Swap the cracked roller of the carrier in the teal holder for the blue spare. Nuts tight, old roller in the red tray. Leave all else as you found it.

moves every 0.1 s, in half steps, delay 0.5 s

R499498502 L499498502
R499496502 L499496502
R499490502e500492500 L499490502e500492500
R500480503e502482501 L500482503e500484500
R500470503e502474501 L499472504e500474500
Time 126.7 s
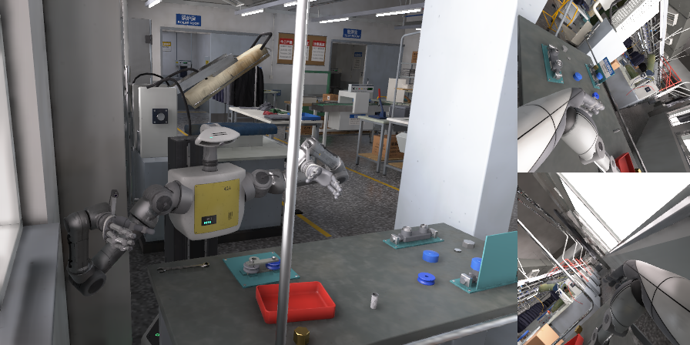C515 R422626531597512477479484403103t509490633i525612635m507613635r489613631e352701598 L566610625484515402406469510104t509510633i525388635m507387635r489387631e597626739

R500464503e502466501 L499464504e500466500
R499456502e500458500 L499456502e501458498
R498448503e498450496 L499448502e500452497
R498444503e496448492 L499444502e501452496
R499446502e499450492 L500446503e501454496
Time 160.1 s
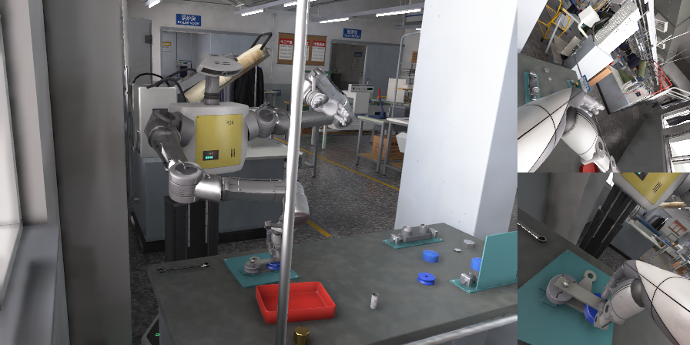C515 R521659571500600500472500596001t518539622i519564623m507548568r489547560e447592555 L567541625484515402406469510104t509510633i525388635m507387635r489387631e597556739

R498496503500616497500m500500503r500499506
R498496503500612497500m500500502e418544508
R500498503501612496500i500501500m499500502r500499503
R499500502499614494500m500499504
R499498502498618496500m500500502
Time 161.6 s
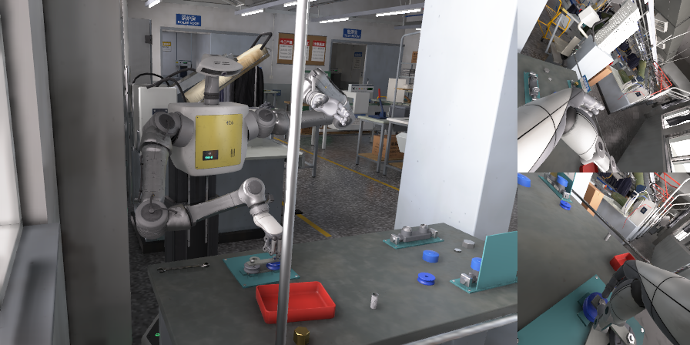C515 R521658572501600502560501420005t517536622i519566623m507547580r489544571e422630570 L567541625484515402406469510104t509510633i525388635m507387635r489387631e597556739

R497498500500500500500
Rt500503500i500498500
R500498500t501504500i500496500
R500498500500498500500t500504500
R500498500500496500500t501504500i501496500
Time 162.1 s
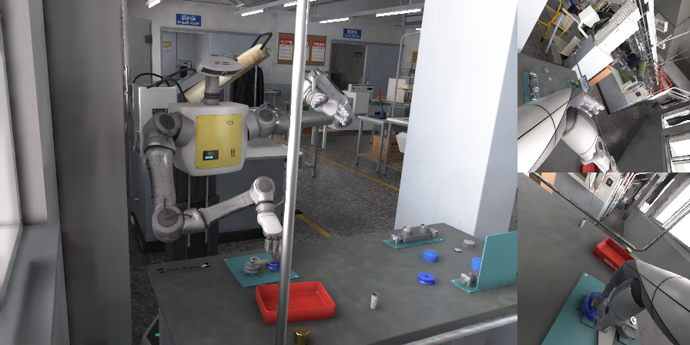C515 R521659572500600500532500405004t517536622i519566623m507547580r489544571e431635577 L567541625484515402406469510104t509510633i525388635m507387635r489387631e597556739

R497500500500490500500t501504500i500501500
R497500500500480500500t500503499i500498499e482488481
R496500499500464500500t501506497i501494497m500500497r500500498
R496498499501442498500t501509496i502490496r500500497
R494498498501422498500t501510496m500500496r500500497e432456448
R494498498501404498500t501510496m500500497r500500497
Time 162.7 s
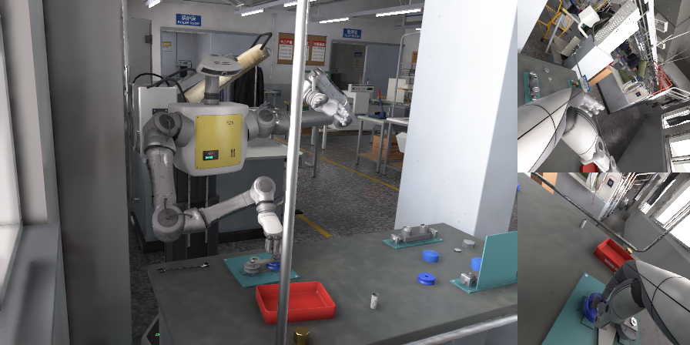C515 R522659572500600500534500406000t518539623i519563624m507547580r489544571e430635576 L567541625484515402406469510104t509510633i525388635m507387635r489387631e597556739

R494498498500396500500t501510496m500500497r500500497
R497498498501392498500t501510496m500500497r500500497
R497498498503392500500
R497498498503392500500t501511496m500500497r500501497
R497498498503392500500
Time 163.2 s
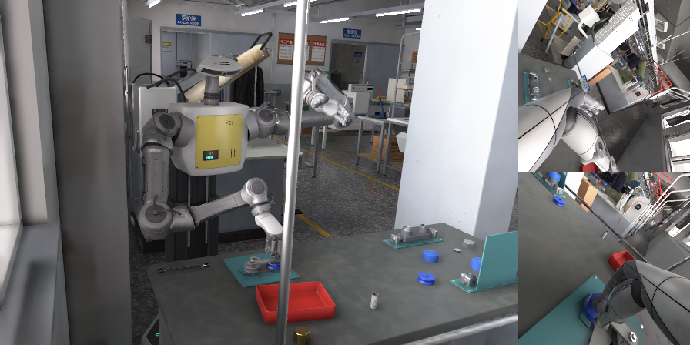C515 R522659572499600500574500433000t518539622i520562623m507547576r489544568e417626565 L567541625484515402406469510104t509510633i525388635m507387635r489387631e597556739

R497498498503392500500m500500497r500501497
R497498498503394500500
R497498498503394500500m500501497r500501498
R497498498503392500500
R498498499503390500500
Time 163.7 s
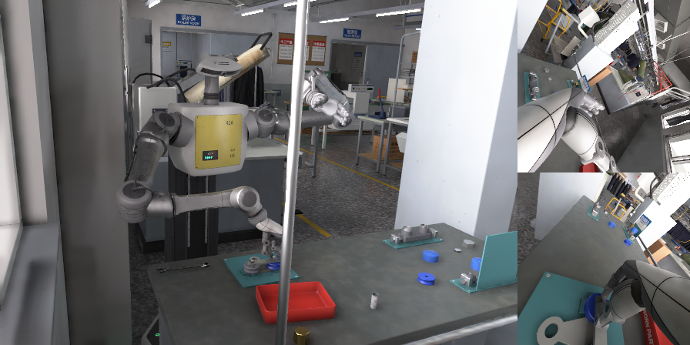C515 R521659572499600499599501514000t518539623i520562623m507547572r489544564e410606553 L566541625484515402406469510104t509510633i525388635m507387635r489387631e597556739

R498498499502396501500
R500498500500408500500
R499498502499424502500
R499498502499444502500
R497500500499466502500
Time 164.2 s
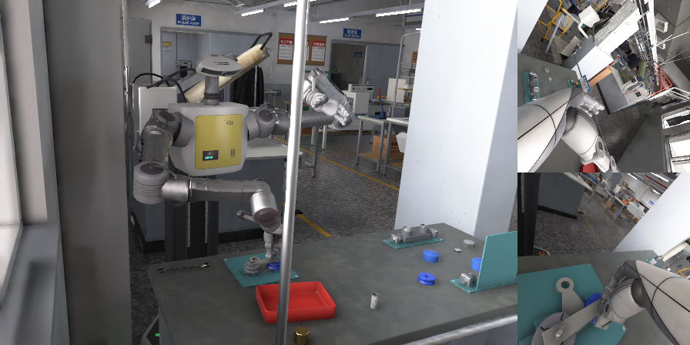C515 R521659572500600500536500593000t518540623i520563623m507548568r489546560e432592550 L567541625484515402406469510104t509510633i525388635m507387635r489387631e597556739

R497500500500484500500
hold
hold
Rt502509496i501494497r500501500
R497500500500504500500t501503499i500498499
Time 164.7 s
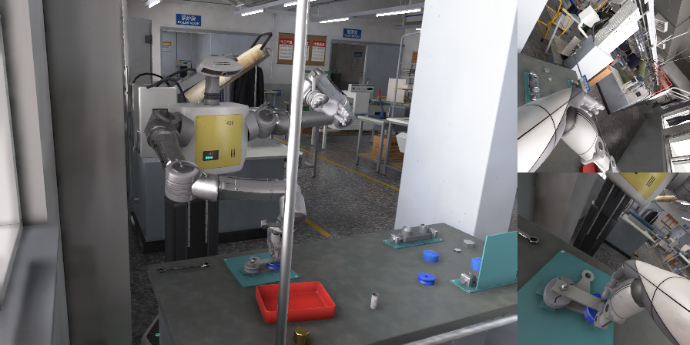C515 R521659571500600500472500596000t518540623i520563623m507548568r489546560e447591555 L567541625484515402406469510104t509510633i525388635m507387635r489387631e597556739

R497498500500516500500t500499500i500501500r500499500e494494495
R496498502500534500500r500499500
R496496502500558500500t500498500i500501500
R496496502500582500500t500497500i500502500m500500501r500500501
R496496502498602499500t499496500i499503500m500499503r500499503
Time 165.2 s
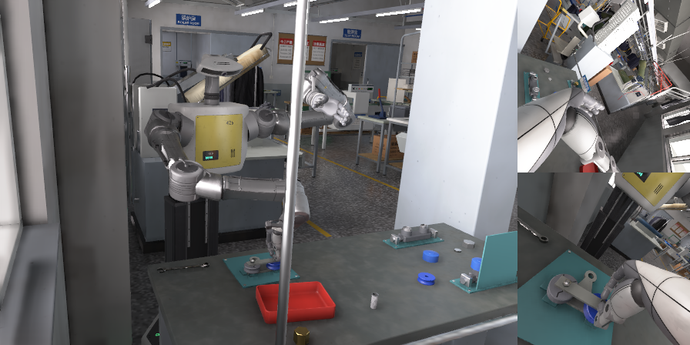C515 R521659571500600500466500594000t518540623i520563623m507548568r489547560e449591556 L567541625484515402406469510104t509510633i525388635m507387635r489387631e597556739

R496494502498614499500i499502501m500499506r500499506e395504476
R496494502500614497500t500499500m500499508r500499506
R498496503500608497500m500500507r500499506
R498498503500604497500m500500505r500499505e424534505
R499498502501606496500
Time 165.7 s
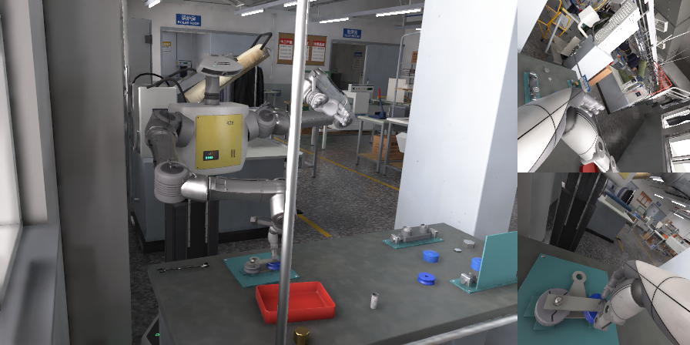C515 R521659572499600499524501597003t517537623i519565623m507548569r489545561e434592551 L567541625484515402406469510104t509510633i525388635m507387635r489387631e597556739

R499500502499610494500m500500502r500500502
R498500503497616498500
R498500503497622498500
R500498503497624498500
R500500503497620498500
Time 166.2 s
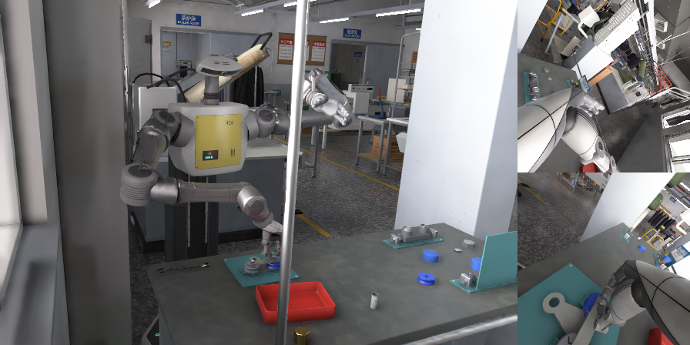C515 R521658572498600500590502543005t517535623i519566624m507547578r489543570e416594548 L567541625484515402406469510104t509510633i525388635m507387635r489387631e597556739

R500502503496610499500
R499502502496590502500
R499502502496566502500
R497502500496542502500
hold
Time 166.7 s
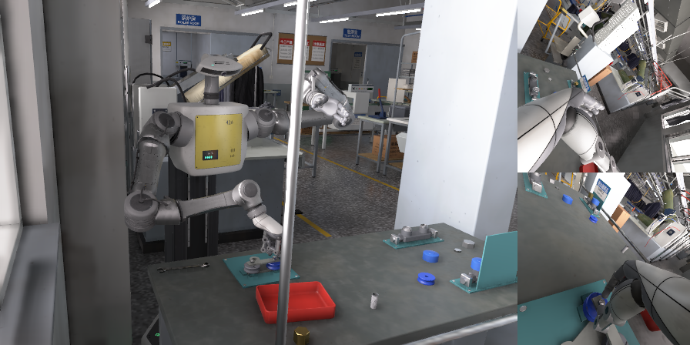C515 R521658572500600502575501434005t517535623i519566624m507547580r489543571e417624564 L567541625484515402406469510104t509510633i525388635m507387635r489387631e597556739

R497498500499506502500
hold
hold
R498498499500498500500t501503500i500497500
R500498500t501506500i500494500
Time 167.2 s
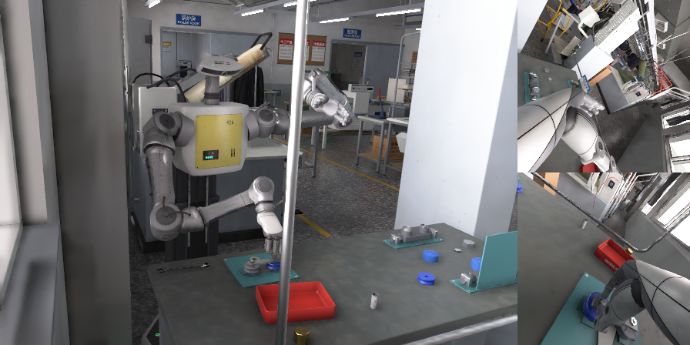C515 R521659572500600500532500405005t517535623i519566624m507547580r489543571e430633574 L567541625484515402406469510104t509510633i525388635m507387635r489387631e597556739

R500498500500496500500
R497500500500494500500t501506500i500499499
R496500502500484500500t501503499i501496498e485490483
R496500502500470500500t500506497i501493496m500500498r500500498
R496500499501448498500t500505497i501493497m500500497r500500497
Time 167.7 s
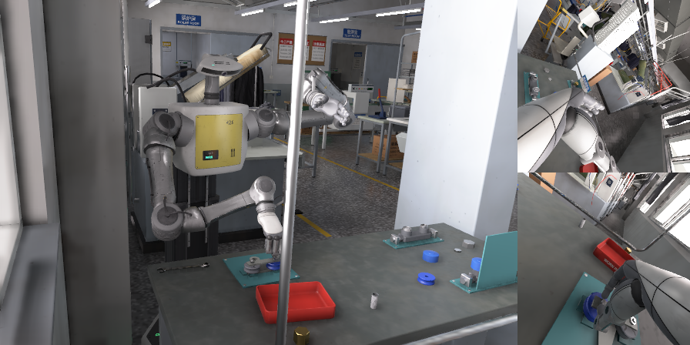C515 R522659572500600500533500405001t518538623i519564625m507547580r489543571e431633574 L567541625484515402406469510104t509510633i525388635m507387635r489387631e597556739

R496500499501428498500m500500497r500500497
R494498498500408500500t501507497i501494498m500500497r500500497e427442444
R494498498502394501500t501508497i501493498m500500497r500500497
R494498498503388500500t501509497i501493497m500500497r500500497
R497498498504388498500t501510496i501492497m500500497r500501497
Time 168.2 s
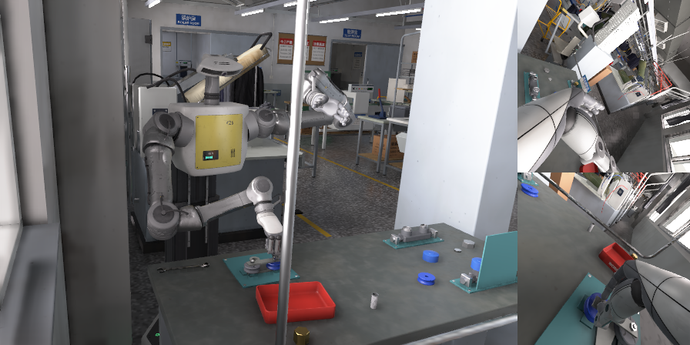C515 R522659572500600500548500412000t518540623i519563624m507547579r489544570e428631571 L567541625484515402406469510104t509510633i525388635m507387635r489387631e597556739

R497498498504390498500t501511496m500500497
R497498498503392500500t502512495i502491496m500500497r500501498
R497498498501396498500
R498498499501398498500t502512495m500501497r500501498
R498498499502396501500
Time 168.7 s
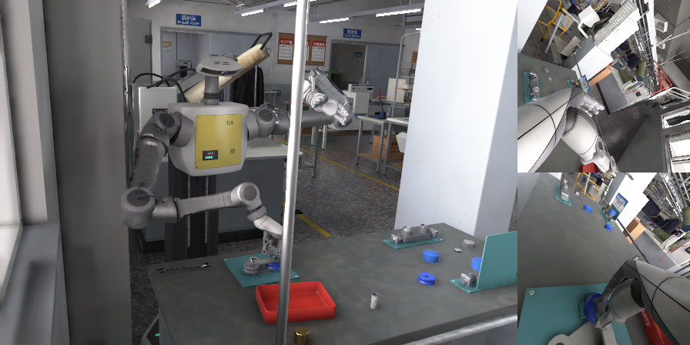C515 R521659572499600500600501491000t518539623i519562624m507547573r489544564e410610555 L566541625484515402406469510104t509510633i525388635m507387635r489387631e597556739

R498498499503390500500
R498498499503396500500t502512495m500501499r499501499
R498498499503406500500
R500498500502428501500
R500498500499450502500
